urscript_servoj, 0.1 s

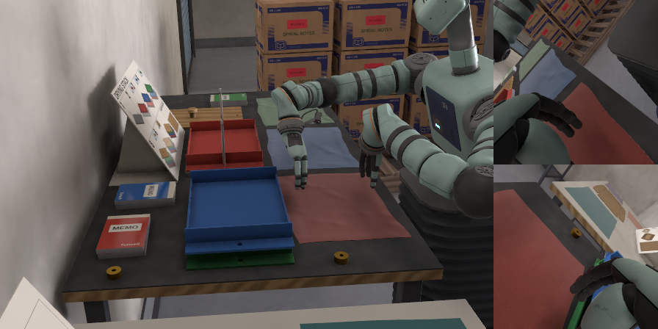R joints 96 21 -55 72 114 -82 0, 540 129 896, -1 0 -100, 1 100 0, 50, tips 12 8 104, 18 70 105, 3 70 105. L joints 64 76 -39 138 123 -74 3, 364 128 888, 0 -1 -100, 1 100 -1, 50, tips 12 -8 104, 18 -70 105, 3 -70 106. Torso joints 139. Base. Camera 725 1304 1444, -5 -92 -39, -100 6 -3
servoj([1.6707, 0.3649, -0.9681, 1.2550, 1.9834, -1.4231, -0.0046]) # right
rq_move(98) # right
set_thumb([0.012, 0.008, 0.104]) # right
set_index([0.018, 0.070, 0.105]) # right
set_middle([0.003, 0.070, 0.105]) # right
servoj([1.1218, 1.3291, -0.6730, 2.4052, 2.1475, -1.2856, 0.0517]) # left
rq_move(98) # left
set_thumb([0.012, -0.008, 0.104]) # left
set_index([0.018, -0.070, 0.105]) # left
set_middle([0.003, -0.070, 0.106]) # left
set_torso([0.139])
set_base([0.000, 0.000, 0.0000])

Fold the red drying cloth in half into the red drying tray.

servoj([1.6200, 0.3578, -0.9812, 1.2622, 1.9320, -1.3849, -0.0252]) # right
set_index([0.017, 0.070, 0.105]) # right
set_middle([0.004, 0.071, 0.105]) # right
servoj([1.0732, 1.2986, -0.7059, 2.4009, 2.0677, -1.2721, 0.0290]) # left
set_base([0.000, 0.000, 0.0002])
